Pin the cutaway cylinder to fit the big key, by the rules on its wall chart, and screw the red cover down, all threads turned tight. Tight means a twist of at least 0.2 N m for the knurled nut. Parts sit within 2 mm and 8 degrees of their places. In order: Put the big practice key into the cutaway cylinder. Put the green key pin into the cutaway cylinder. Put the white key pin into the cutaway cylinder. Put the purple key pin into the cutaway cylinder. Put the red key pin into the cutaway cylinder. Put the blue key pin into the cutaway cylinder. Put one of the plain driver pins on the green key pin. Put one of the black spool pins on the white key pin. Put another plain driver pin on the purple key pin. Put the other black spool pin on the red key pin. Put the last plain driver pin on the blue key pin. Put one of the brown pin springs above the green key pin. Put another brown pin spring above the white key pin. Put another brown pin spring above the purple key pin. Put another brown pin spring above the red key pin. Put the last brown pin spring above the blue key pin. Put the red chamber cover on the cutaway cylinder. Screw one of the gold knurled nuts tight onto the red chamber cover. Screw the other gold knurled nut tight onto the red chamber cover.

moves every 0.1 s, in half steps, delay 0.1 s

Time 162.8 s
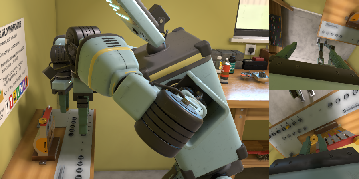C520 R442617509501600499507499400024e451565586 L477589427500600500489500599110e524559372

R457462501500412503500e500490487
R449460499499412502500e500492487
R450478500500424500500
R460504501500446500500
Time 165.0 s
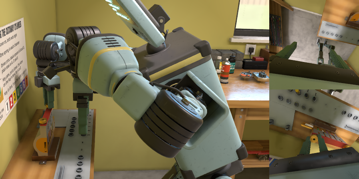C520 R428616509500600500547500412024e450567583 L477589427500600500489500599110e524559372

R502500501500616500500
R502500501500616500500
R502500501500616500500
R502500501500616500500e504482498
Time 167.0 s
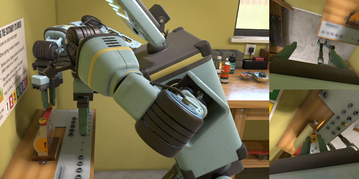C520 R429616509501600499566500575024e456548581 L477589427500600500489500599110e524559372

R499500502500610500500e515468489
R499500502500568500500
R499500502500524500500
hold
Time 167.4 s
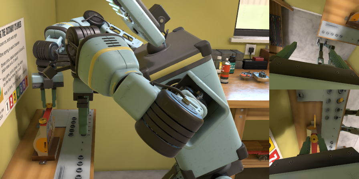C520 R428616509501600499595499532024e458544579 L477589427500600500489500599110e524559372

hold
R499500502502500501510
R499500502500500500509
R500500500500500500500
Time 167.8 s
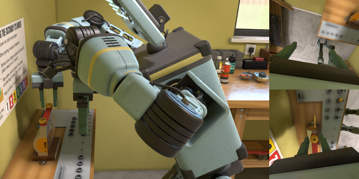C520 R428616510501600499595500531033e458544579 L477589427500600500489500599110e524559372

hold
R500500500500492500500
R500500500500452500500
R500500500500408500500
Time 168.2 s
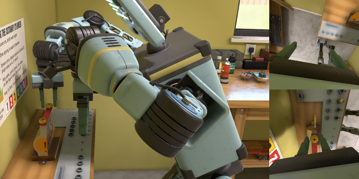C520 R428616510501600499589500545033e458545580 L477589427500600500489500599110e524559372

R500500500500388500500
R500500500500384500500
R500502500500384500500
R500502500500384500500
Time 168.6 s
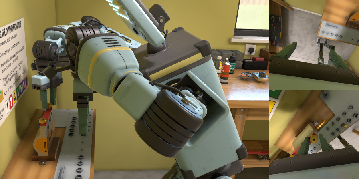C520 R428616510501600499525500597033e455552582 L477589427500600500489500599110e524559372

R500500500500384500500e493518502
R500500500500384500500
R500500500500384500500
R500500500500384500500
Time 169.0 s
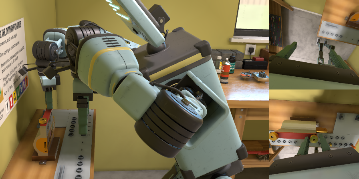C520 R428616510502600500442501581033e453556582 L477589427500600500489500599110e524559372

R500500500500384500500e494516501
R500500500500384500500
R500500500500384500500
R500502500500384500500
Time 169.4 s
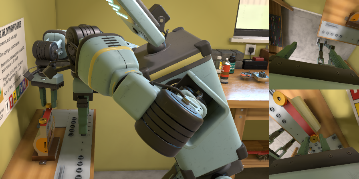C520 R428616510501600501400501508033e452560583 L477589427500600500489500599110e524559372

R500500500500384500500e497512503
R500500500501384498500
R500500500500382500500
R501500498500384500500
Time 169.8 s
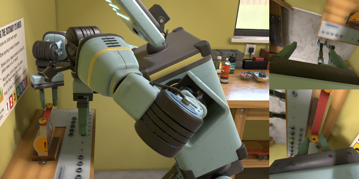C520 R428616510501600501431501428033e451564583 L477589427500600500489500599110e524559372

R500500500500384500500e499508502
R500500500500384500500
R500500500500384500500
R500502500501384498500
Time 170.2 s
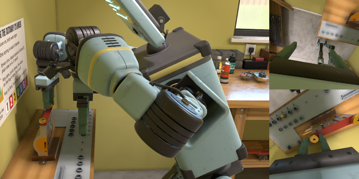C520 R428616510500600500511500401033e451566583 L477589427500600500489500599110e524559372

R500500500500384500500
R501500498500394500500e498506499
R500500500500434500500
R500500500500476500500
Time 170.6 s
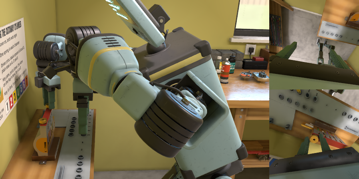C520 R428616510500600500573500432033e450568583 L477589427500600500489500599110e524559372

hold
hold
R500500500500500500467
hold
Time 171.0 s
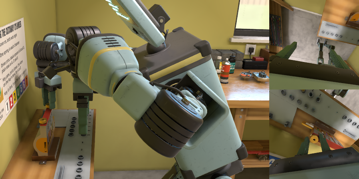C520 R428616510500600500575500433025e450568583 L477589427500600500489500599110e524559372

hold
hold
R500500500500508500500
R500500500500548500500
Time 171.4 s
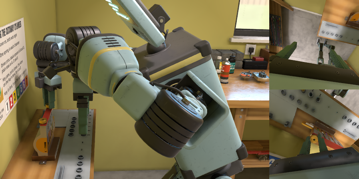C520 R428616510500600500573500432024e450568583 L477589427500600500489500599110e524559372

R500500500500592500500
R500500500500612500500
R500500500500616500500e503484500
R500500500500618500500
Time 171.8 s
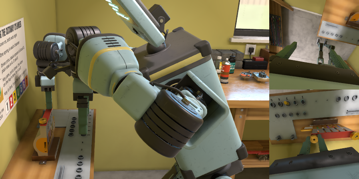C520 R428616510500600500506500400024e451566583 L477589427500600500489500599110e524559372

R499500502500618500500
R499500502500616500500
R499498502500616500500e506480502
R499498502498616499500
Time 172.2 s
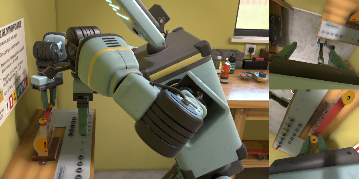C520 R428616509501600500427501432024e451563583 L477589427500600500489500599110e524559372

R499498502500616500500
R499498502500616500500
R499498502500618500500
R499498502500616500500e507476498
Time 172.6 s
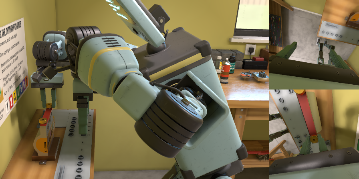C520 R428616509501600500401501512024e452561583 L477589427500600500489500599110e524559372

R499498502500616500500
R500498500500616500500
R500498500500616500500
R500498500500618500500
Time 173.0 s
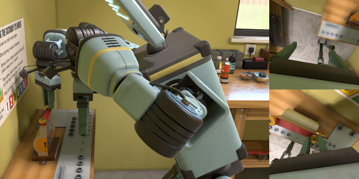C520 R428616509501600500445501583024e453556582 L477589427500600500489500599110e524559372

R499498502500618500500e510474498
R499498502500616500500
R500498500500616500500
R500498500499616502500
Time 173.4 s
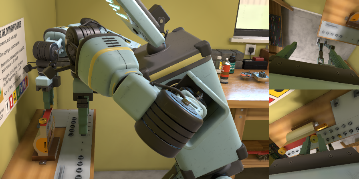C520 R428616509501600500529500596024e455551581 L477589427500600500489500599110e524559372

R500498500499616502500
R499498502499616502500e514470493
R499498502499608502500
R499498502499568502500
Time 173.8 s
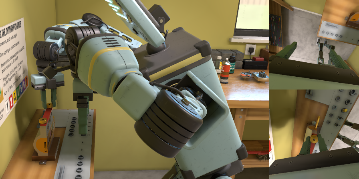C520 R428616510500600500591500541024e457546580 L477589427500600500489500599110e524559372

R499498502499526502500
hold
hold
R497496500499498502510
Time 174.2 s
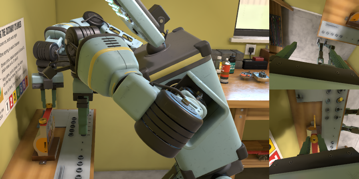C520 R428616510500600500595500530024e458545580 L477589427500600500489500599110e524559372

R499496502499498502509
hold
hold
R500502497500492500500
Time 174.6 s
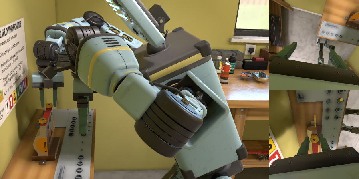C520 R428616510500600499595500531033e458545580 L477589427500600500489500599110e524559372

R500502497500452500500
R500500500500408500500
R502500501500386500500
R502500501502384501500e489524507
